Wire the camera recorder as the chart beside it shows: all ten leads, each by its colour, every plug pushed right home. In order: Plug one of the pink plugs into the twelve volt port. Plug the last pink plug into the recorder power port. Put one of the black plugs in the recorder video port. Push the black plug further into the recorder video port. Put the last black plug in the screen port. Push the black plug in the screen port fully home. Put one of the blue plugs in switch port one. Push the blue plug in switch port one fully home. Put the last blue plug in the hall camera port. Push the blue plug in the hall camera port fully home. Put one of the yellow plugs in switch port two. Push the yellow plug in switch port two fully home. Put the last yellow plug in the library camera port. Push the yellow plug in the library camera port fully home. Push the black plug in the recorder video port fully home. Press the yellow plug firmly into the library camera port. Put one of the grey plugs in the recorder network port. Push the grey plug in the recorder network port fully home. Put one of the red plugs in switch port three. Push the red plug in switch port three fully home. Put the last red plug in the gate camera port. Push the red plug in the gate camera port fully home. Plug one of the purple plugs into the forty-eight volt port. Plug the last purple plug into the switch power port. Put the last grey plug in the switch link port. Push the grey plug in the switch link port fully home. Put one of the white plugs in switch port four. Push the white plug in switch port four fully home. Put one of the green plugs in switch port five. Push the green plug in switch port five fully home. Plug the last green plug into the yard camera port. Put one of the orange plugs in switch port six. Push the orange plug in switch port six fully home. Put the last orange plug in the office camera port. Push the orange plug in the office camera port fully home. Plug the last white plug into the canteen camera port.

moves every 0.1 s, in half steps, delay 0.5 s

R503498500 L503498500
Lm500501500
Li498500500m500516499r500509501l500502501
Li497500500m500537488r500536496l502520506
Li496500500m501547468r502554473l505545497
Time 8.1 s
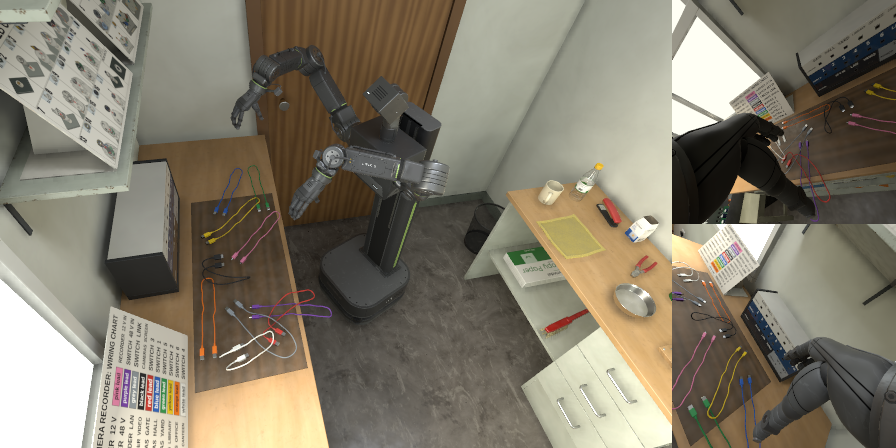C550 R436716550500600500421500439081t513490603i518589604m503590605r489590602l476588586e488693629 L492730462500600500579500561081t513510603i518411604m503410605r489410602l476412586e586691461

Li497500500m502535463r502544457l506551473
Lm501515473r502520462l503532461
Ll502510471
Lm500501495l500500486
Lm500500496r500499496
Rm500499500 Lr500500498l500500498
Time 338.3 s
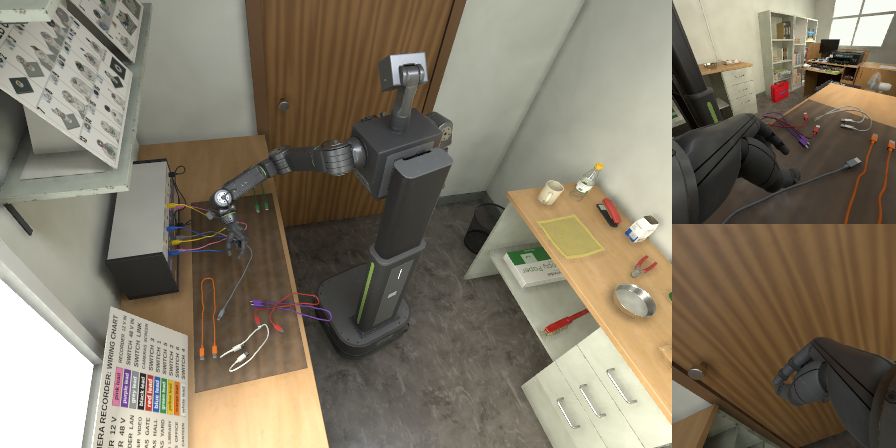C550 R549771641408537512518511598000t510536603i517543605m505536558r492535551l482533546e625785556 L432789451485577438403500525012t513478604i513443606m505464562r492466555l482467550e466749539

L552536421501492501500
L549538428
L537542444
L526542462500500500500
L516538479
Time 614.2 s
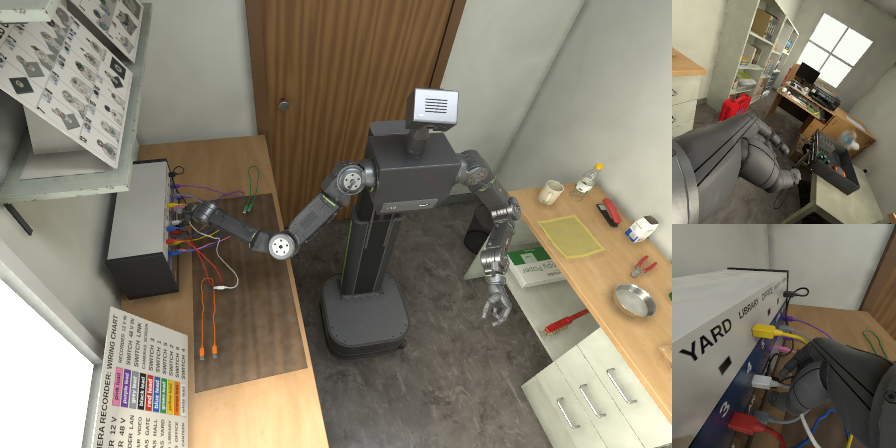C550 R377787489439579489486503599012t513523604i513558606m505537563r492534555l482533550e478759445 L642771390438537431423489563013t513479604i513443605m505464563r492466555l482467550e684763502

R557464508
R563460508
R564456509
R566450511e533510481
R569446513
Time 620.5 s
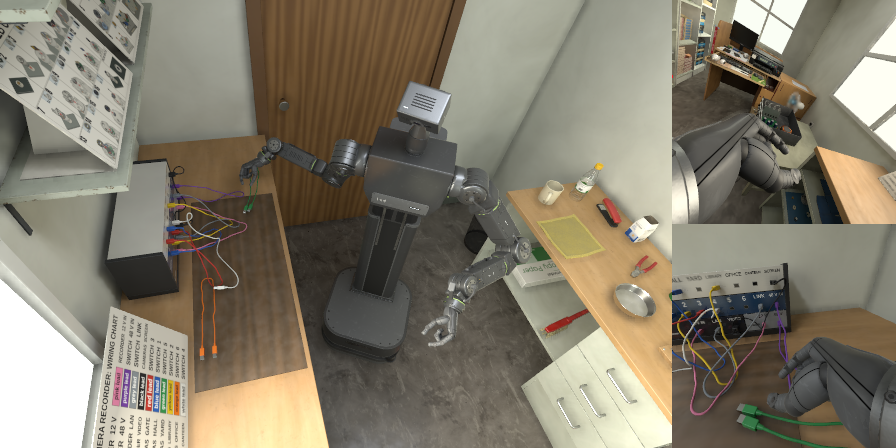C550 R426798553491571430401500513013t513521604i513557606m505537563r492534555l482533550e520770549 L591771373414537465459489590013t513479604i513443605m505464563r492466555l482467550e677763454

hold
hold
hold
hold
hold
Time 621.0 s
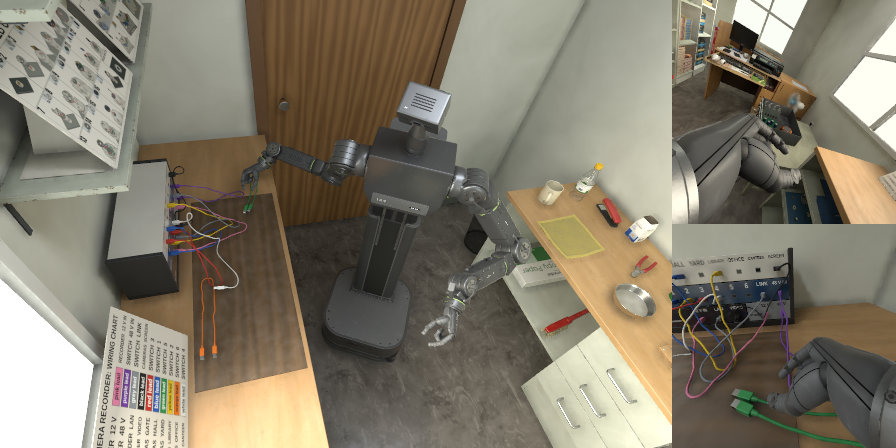C550 R426804553493572431401500511013t513521604i513557606m505537563r492534555l482533550e519770549 L591771372414537465459489590013t513479604i513443605m505464563r492466555l482467550e677763454

R498504496
R495510490503500500500
R493520481504500501500
R490528475
R490534472504500501500
R490536472504500501500
R493536478
R496534483
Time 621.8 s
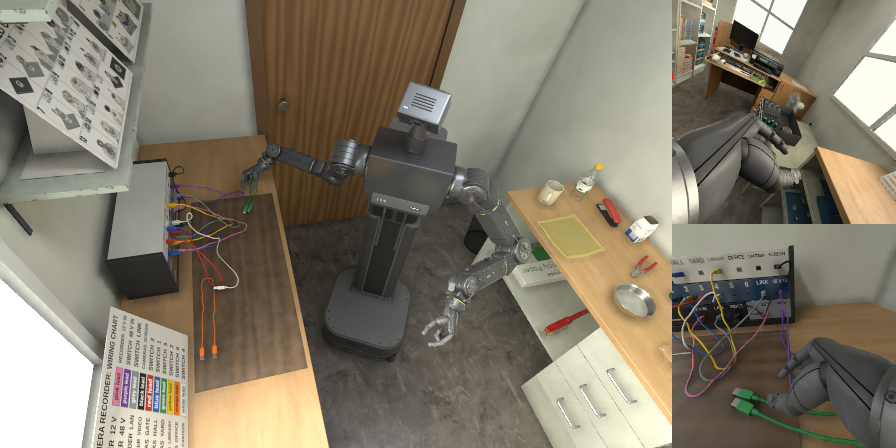C550 R426806552493572431401500511013t513521604i513557606m505537563r492534555l482533550e518771548 L591771372414537465459489590013t513479604i513443605m505464563r492466555l482467550e677763454

R498530490
R500526494
R500520497
R501514499
R506508497
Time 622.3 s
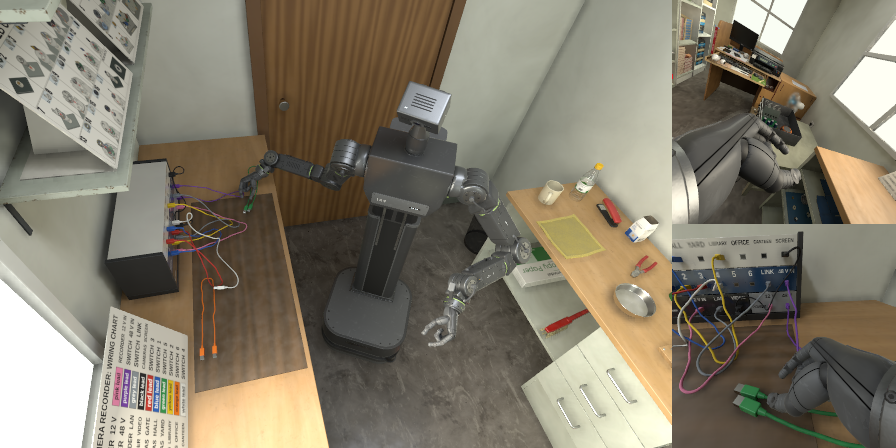C550 R424813547492574433401499511013t513521604i513557606m505537563r492534555l482533550e518773545 L591771372414537465459489590013t513479604i513443605m505464563r492466555l482467550e677763454

R511504497
R517502493
R518500492
R512500487
R505500483
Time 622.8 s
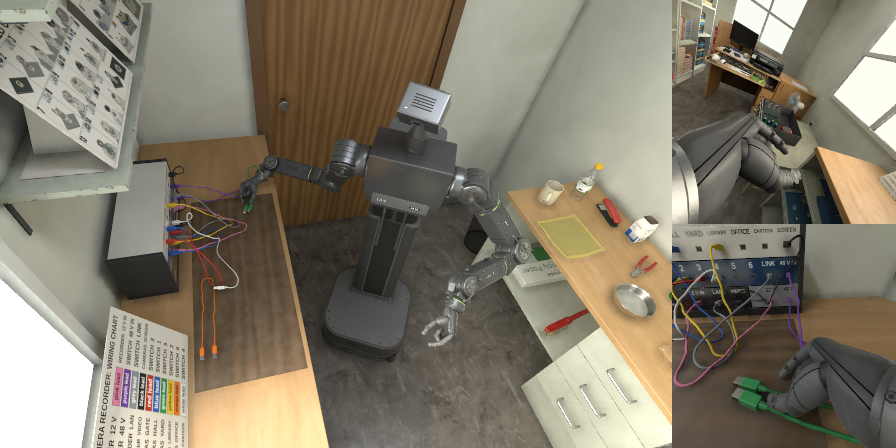C550 R424817546492574433401499511013t513521604i513557606m505537563r492534555l482533550e517774543 L590771372414537465459489590013t513479604i513443605m505464563r492466555l482467550e677763454

R497498476
R494498473
R493498472
R494500473
R497500479
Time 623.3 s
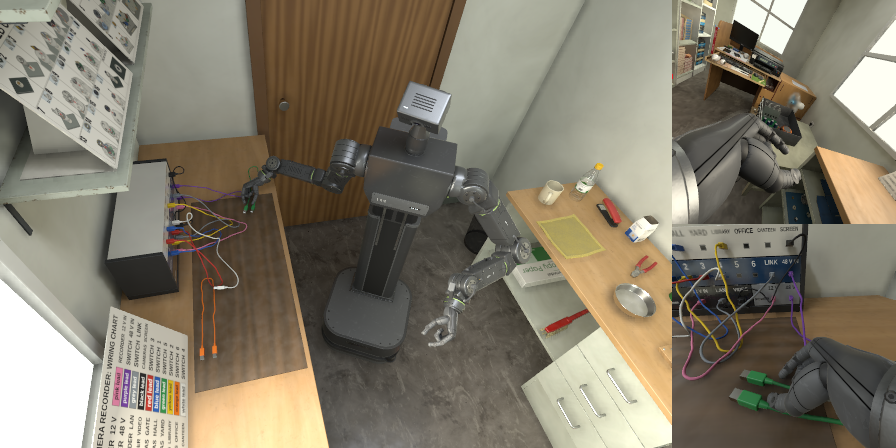C550 R427817545492574433401499511013t513521604i513557606m505537563r492534555l482533550e520775543 L591771372414537465459489590013t513479604i513443605m505464563r492466555l482467550e677763454

R498500485
hold
hold
hold
Rt500503500i500496500
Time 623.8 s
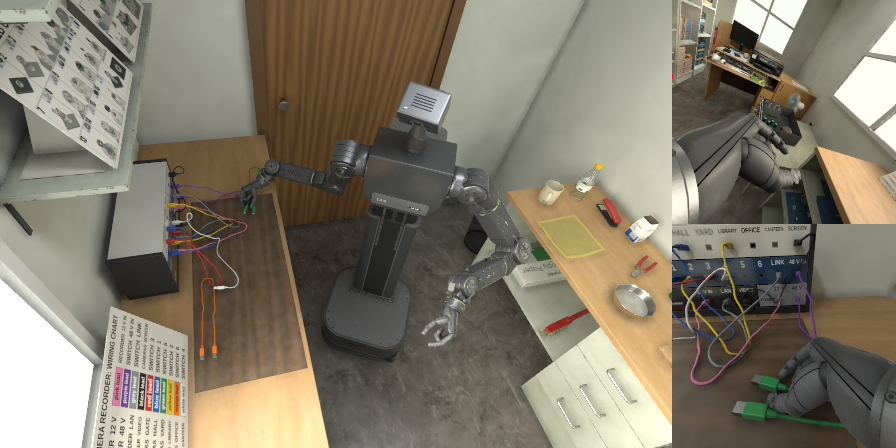C550 R426817539492574433401499511013t513521604i513557606m505537563r492534555l482533550e520776540 L591771372414537465459489590013t513479604i513443605m505464563r492466555l482467550e677763454

Rt500505500i500494500
Rt500505500i500494500
Rt500505500i501493500
Rt500504500i501494500
Rt500501500i500497499
Rt500507498i501492497m500500499r500500499l500500499
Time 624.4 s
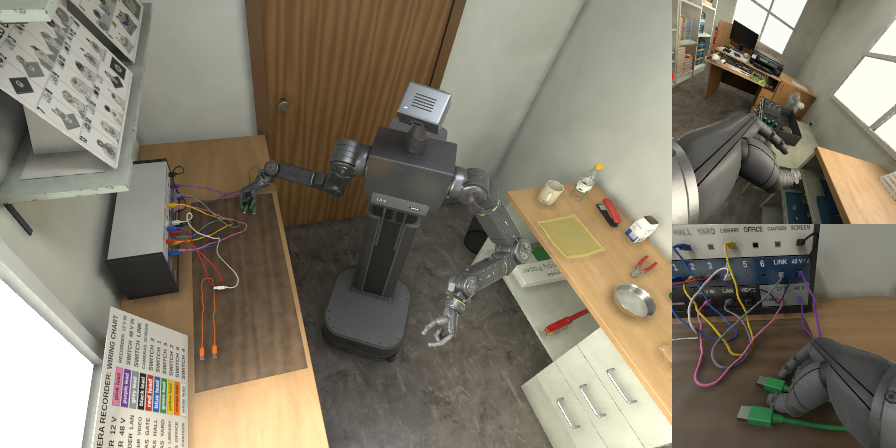C550 R425817538492574433401499511012t513522604i513556606m505537563r492534555l482533550e521776540 L591771372414537465459489590013t513479604i513443605m505464563r492466555l482467550e677763454

Rt501513495i502487494m500500497r500500497l500500498
Rt502517493i503484493l501500498
Rt502517494m500500497l501501498
Ri503484494m500500497r500500498l501501498
Rr500500498
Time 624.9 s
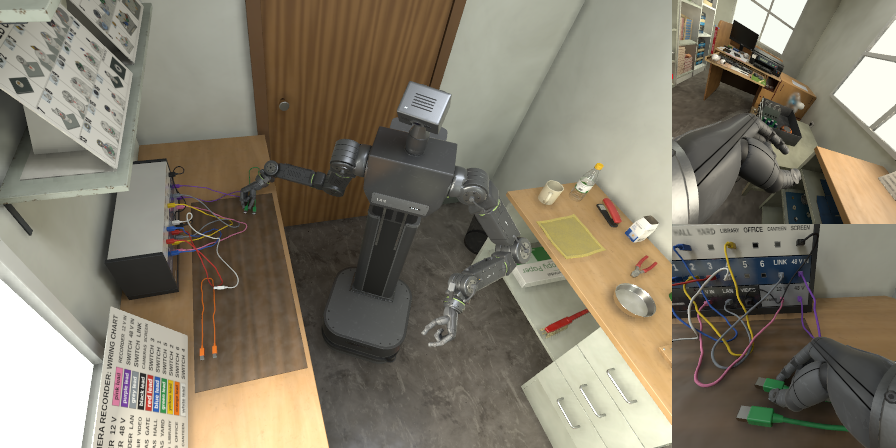C550 R425817538492574433401499511005t513526605i513550606m505537563r492534555l482533550e520776540 L591771372414537465459489590013t513479604i513443605m505464563r492466555l482467550e677763454

Rm500500497r500500498l500500498
hold
Rm500500497r500500498l500500498
R500498500
R500492500
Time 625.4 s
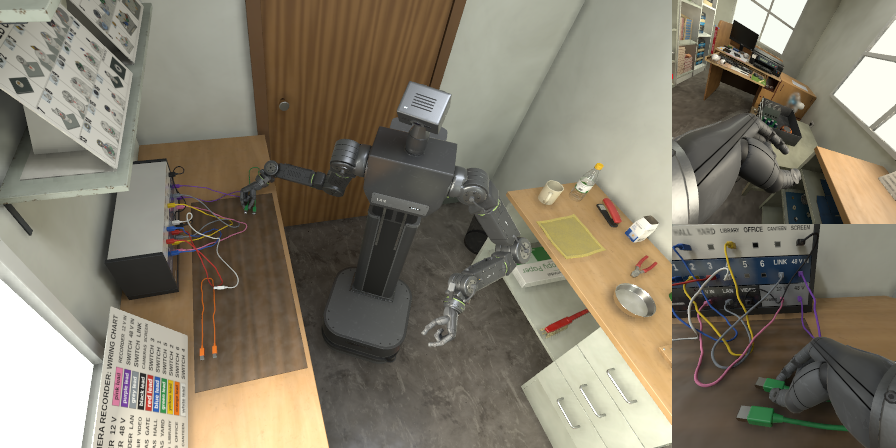C550 R425817538492574433401499511003t513527604i514548605m505537558r492534552l483534547e520776540 L591771372414537465459489590013t513479604i513443605m505464563r492466555l482467550e677763454

R500484500t503516494m500501498r500501498l500501498
R499474501
R497464500500502500500
R494456500500508500500
R490454499500516500500t503516495r499501500
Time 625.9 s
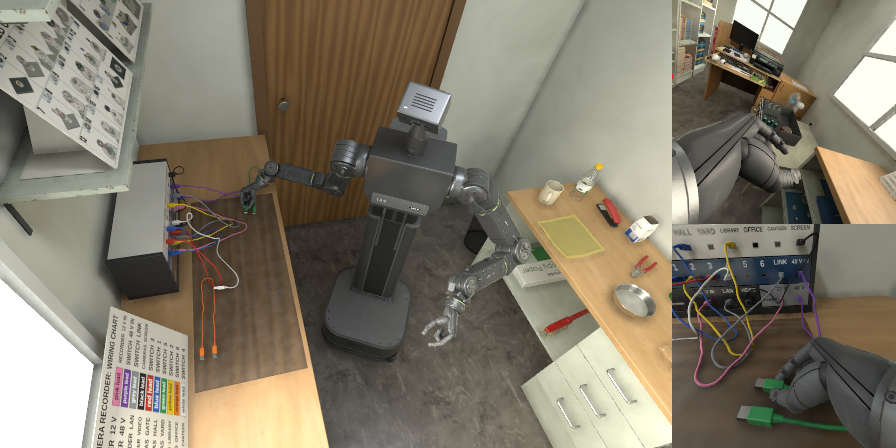C550 R425817538492574433401499511003t512527604i515548606m505537555r492534549l482534545e520776540 L591771372414537465459489590013t513479604i513443605m505464563r492466555l482467550e677763454

R487452499500526500500
R484452497499536499500
R483452495499544499500
R481452494499548499500
R480452495497548500500
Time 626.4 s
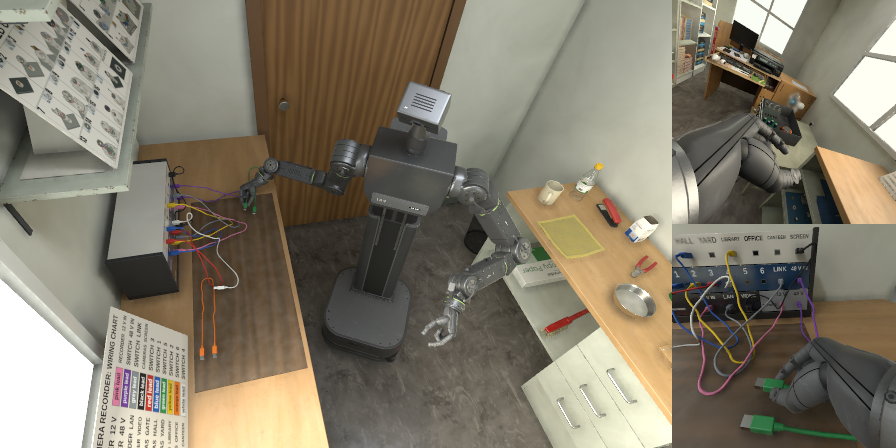C550 R425812538491574434401499512003t513528604i515549606m505538553r492535547l482535543e521776541 L591771372414537465459489590013t513479604i513443605m505464563r492466555l482467550e677763454

R478452494497548500500e499524448
R478452494497550500500
R475456491499550499500t504516494r500501499
R472458489500550500500
R467462483500550500500
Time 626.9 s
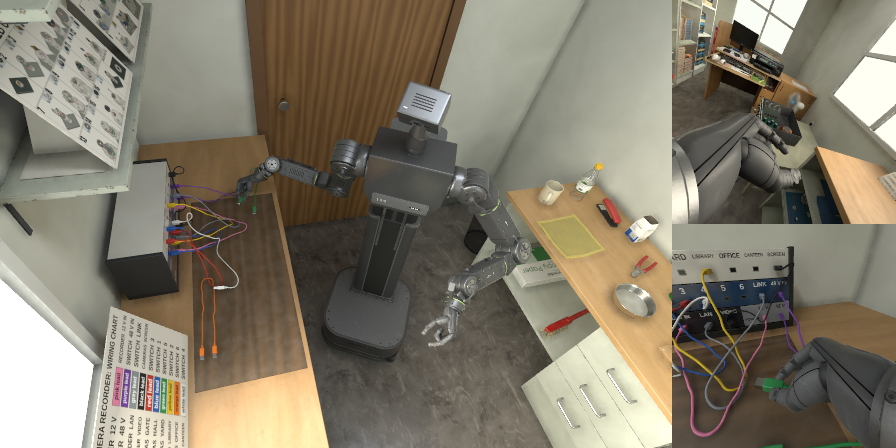C550 R421801538475574438408501539003t513528604i515549606m505538553r491535547l482535543e526778537 L591771372414537465459489590013t513479604i513443605m505464563r492466555l482467550e677763454

R461466481499550499500
R456470477499550499500
R453472474499550499500
R452472473499550499500
R452472473499550499500
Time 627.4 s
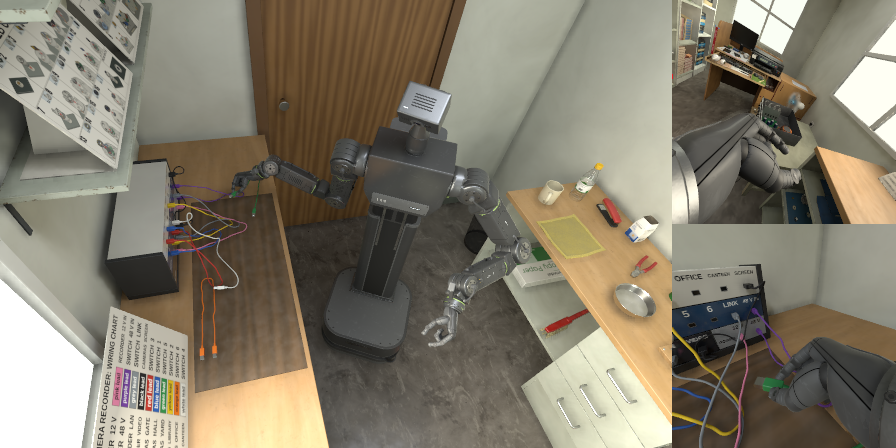C550 R416793536455574449426502567003t514528604i515549606m505538553r491536547l482535543e522783524 L591771372414537465459489590013t513479604i513443605m505464563r492466555l482467550e677763454

R452474473499550499500
R450476471499546499500
R449480470500538500500
R449486467500528500500
R447494466500518500500
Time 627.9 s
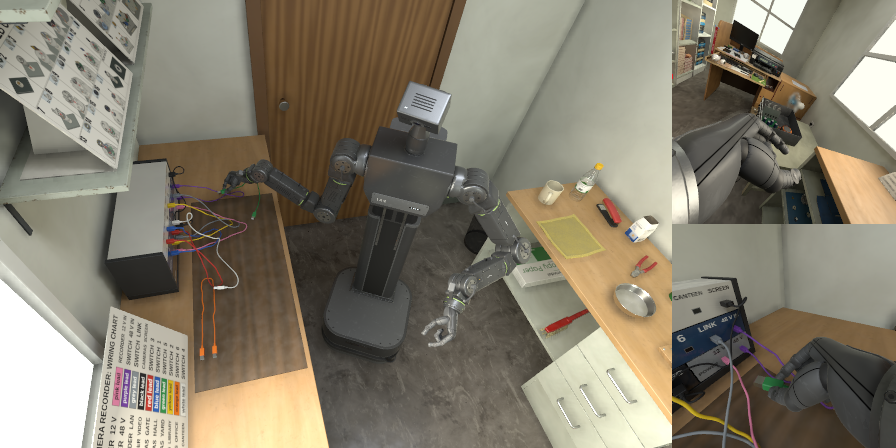C550 R407787533442573464450503586003t515528604i515549606m505538553r491536547l482535543e512785510 L590771372414537465459489590013t513479604i513443605m505464563r492466555l482467550e677763454

R447500466
R449504467
R452506467
R459506474
R468504479
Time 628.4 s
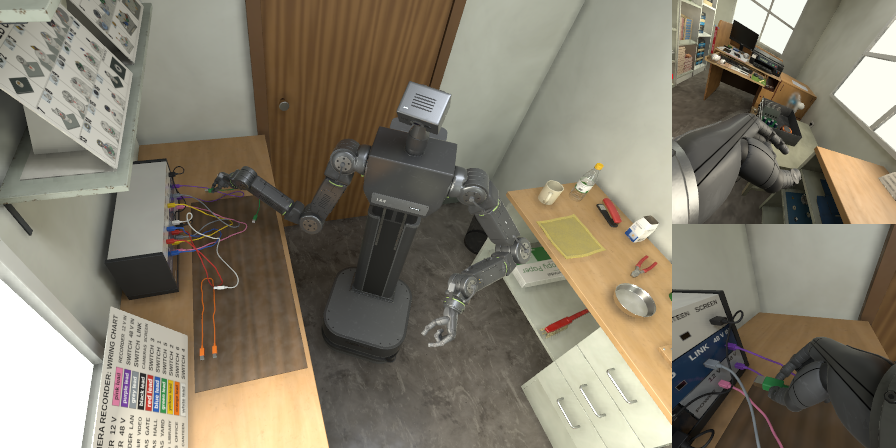C550 R397783528434573482477504597003t515528604i515549606m505538553r491536547l482535543e498781494 L590771372414537465459489590013t513479604i513443605m505464563r492466555l482467550e677763454

R479502487500500500500
hold
hold
hold
hold
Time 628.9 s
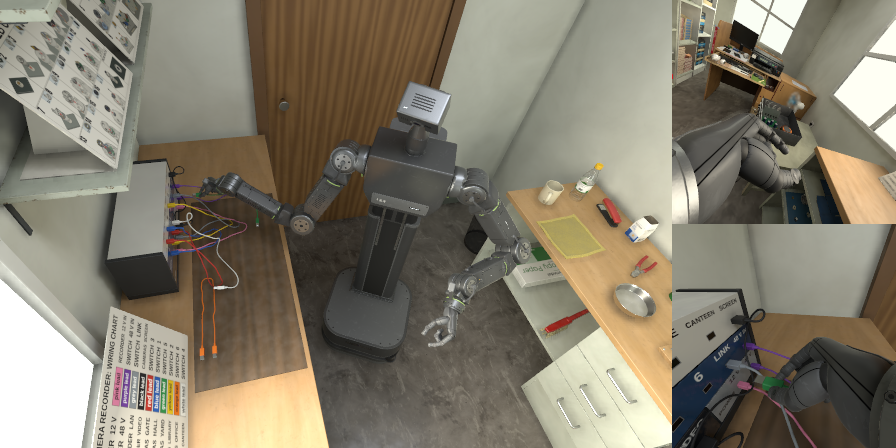C550 R387784521434573485481504598003t515528604i515549606m505538553r491536547l482535543e490777489 L590771372414537465459489590013t513479604i513443605m505464563r492466555l482467550e677763454

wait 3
R496500499501498499500
R490502496503498500500e493498510
R477506493506496500500
R468508488508494500500
R461512484510492498500
R459512479510492498500
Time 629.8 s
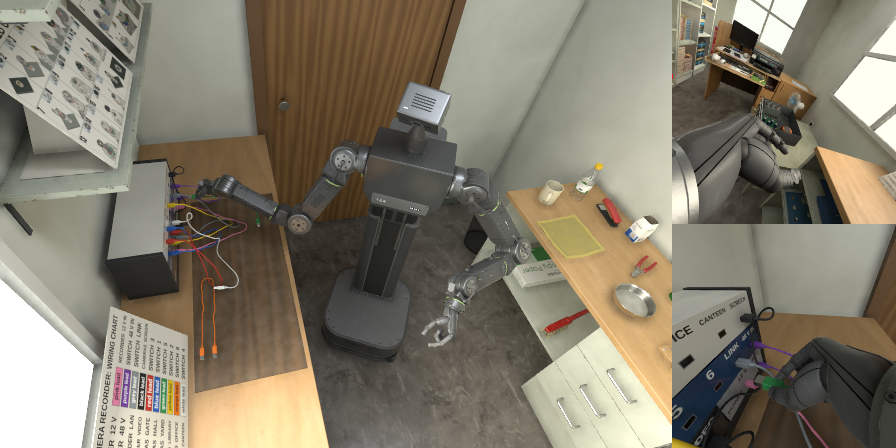C550 R384784519434573485481504598003t515528604i515549606m505538553r491536547l482535543e488776489 L590771372414537465459489590013t513479604i513443605m505464563r492466555l482467550e677763454

R466512475507494498500
R473510470506496500500t501515495
R484510467
R492508464
R497506465
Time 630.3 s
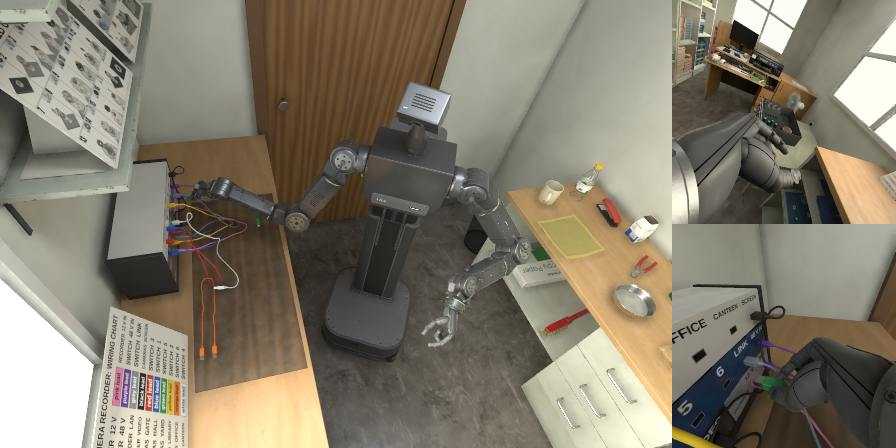C550 R379786517435575486479500598003t515528604i515549606m505538553r491536547l482535543e485774490 L590771372414537465459489590013t513479604i513443605m505464563r492466555l482467550e677763454

R500504465
R501504469
R503502473t499516494i501482492
R504500474
R504500477
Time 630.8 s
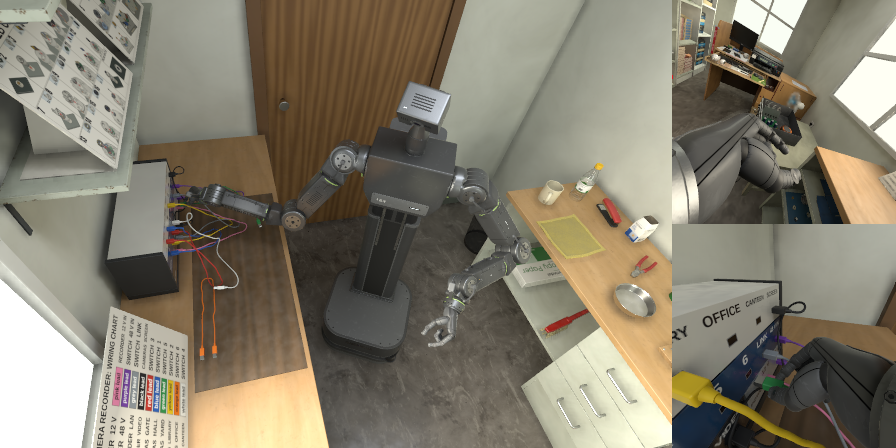C550 R373788510436576487476496597003t515528604i515549606m505538553r491536547l482535543e482772488 L590771372414537465459489590013t513479604i513443605m505464563r492466555l482467550e677763454

R505500483i494486494
R505500488
R503500494
Ri497484493
hold
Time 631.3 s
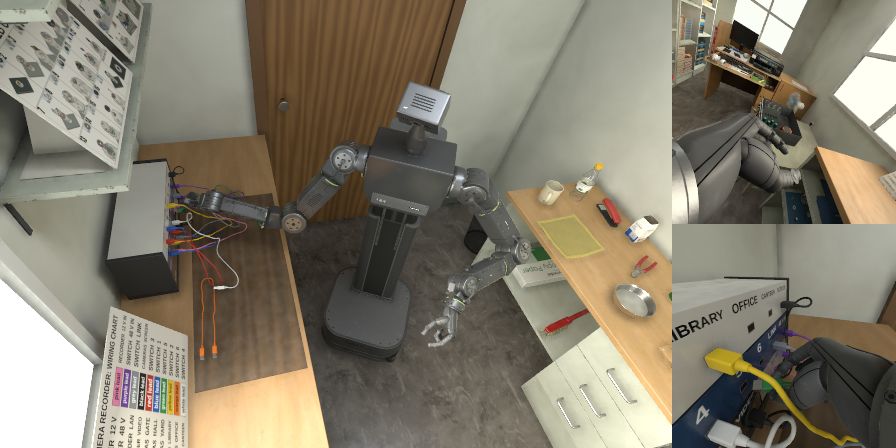C550 R373789504436576487476496597000t509529603i523545605m505538553r491536547l482535543e482771485 L590771372414537465459489590013t513479604i513443605m505464563r492466555l482467550e677763454

hold
hold
Rt507513496i492488494
hold
hold
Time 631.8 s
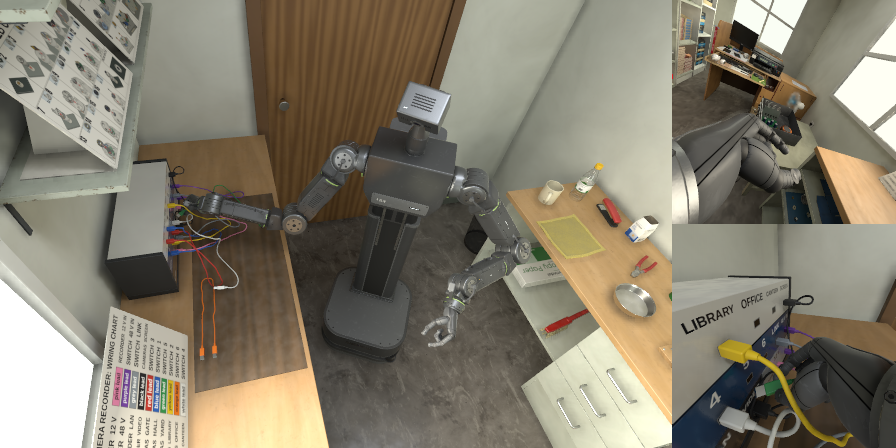C550 R374790502436576487476496597000t507531603i522546605m505538553r491536547l482535543e482771484 L590771372414537465459489590013t513479604i513443605m505464563r492466555l482467550e677763454

Ri498483493
hold
hold
R502498504t508514496i500484493
R500498508t507512497i499486494
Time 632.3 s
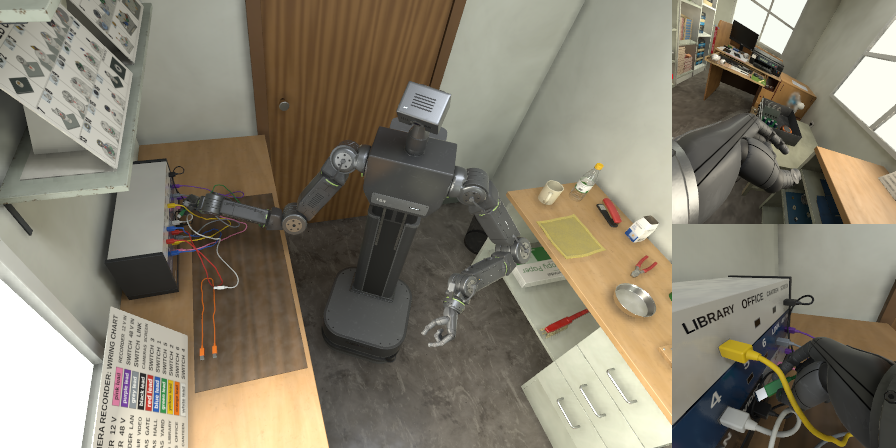C550 R374790502436576487476496597000t506530603i517548606m505538553r491536547l482535543e482771484 L590771372414537465459489590013t513479604i513443605m505464563r492466555l482467550e677763454

R501498511t507511497i499487495
R501498511t507511498i499488496
R500498508t506511497i501489496
R500498506
hold
